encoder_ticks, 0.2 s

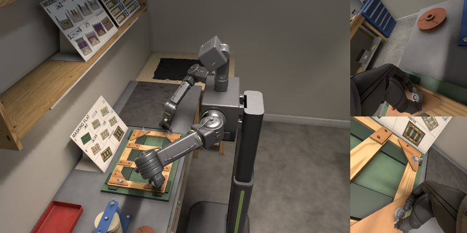R joints 59 60 -98 118 39 -67 92, 387 -230 54, -33 11 -94, 89 -31 -34, 14, tips 13 2 104, 17 28 90, 4 29 64, -8 28 56, -16 29 50. L joints 85 46 -129 114 79 -67 -143, 356 225 54, 28 -19 -94, 78 -53 34, 15, tips 12 -4 105, 17 -33 93, 4 -29 64, -7 -28 57, -17 -29 51. Torso joints 864. Base. Camera 33 1146 1243, 17 -78 -60, -98 -18 -3
2715,2734,935,3393,2496,1282,3090,14,13,2,104,17,28,90,4,29,64,-8,28,56,-16,29,50,3016,2569,582,3345,2945,1288,418,15,12,-4,105,17,-33,93,4,-29,64,-7,-28,57,-17,-29,51,864,0,0,2048

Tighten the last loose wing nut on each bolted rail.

2721,2735,931,3391,2502,1305,3023,12,12,9,104,17,36,97,4,29,64,-8,28,56,-16,29,50,3008,2571,597,3345,2958,1288,477,12,13,-5,105,17,-30,94,4,-29,64,-8,-27,57,-16,-29,51,864,0,0,2048
